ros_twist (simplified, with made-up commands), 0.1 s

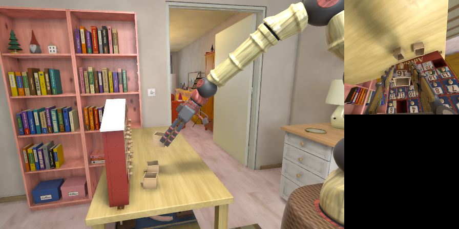R 519 -405 186, 54 -26 -80, 43 90 0, 49. Base. Camera 650 369 448, -19 -96 -19, -98 20 -2

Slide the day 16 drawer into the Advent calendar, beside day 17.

twist: {linear: {x: 0.039, y: -0.043, z: -0.037}, angular: {x: -0.03, y: -0.05, z: 0.81}}
gripper: {position: 0.043}
cmd_vel: {linear: {x: 0.000, y: 0.000}, angular: {z: 0.00}}
